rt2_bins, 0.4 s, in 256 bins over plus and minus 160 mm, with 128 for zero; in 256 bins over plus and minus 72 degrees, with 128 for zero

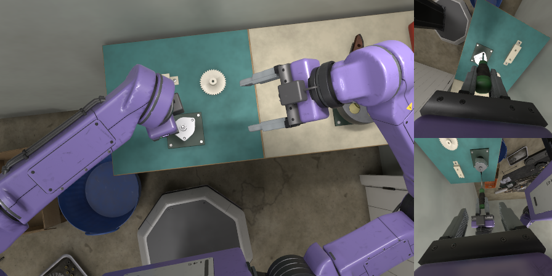R 418 -227 326, 6 73 -68, -100 0 -9, 70. L 438 -57 232, -1 0 -100, 99 14 -1, 29. Camera 320 -127 930, 9 -1 -100, -19 -98 -1

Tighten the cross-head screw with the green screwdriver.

0 128 128 128 128 128 128 64 129 128 124 128 128 92 203
